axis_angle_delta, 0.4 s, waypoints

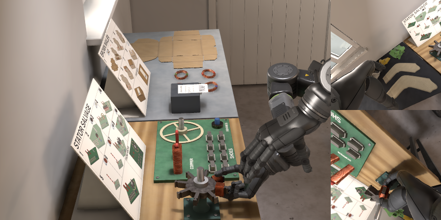R 602 -88 80, 100 -4 0, 0 0 -100, 30, tips 15 25 124, 24 70 125, 6 70 124, -10 40 64, -21 40 57. L 527 283 360, 0 0 -100, -100 0 0, 96, tips 15 12 123, 21 -106 124, 4 -106 125, -13 -107 122, -28 -104 102. Base. Camera 723 1145 939, 1 -89 -45, -100 1 -5

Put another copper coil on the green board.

right position: 0.4 -0.5 -0.1; rotation: -0.01 0.01 1.00 6.6; gripper: 1.5; thumb: 0.2 1.8 -0.5; index: -0.1 -0.9 -0.2; middle: 0.0 -0.8 -0.2; ring: 0.0 0.0 -0.5; little: 0.0 0.0 -0.3
left position: 0.0 0.0 0.0; rotation: 0.02 -1.00 -0.07 0.2
base: 0.0 0.0 0.0
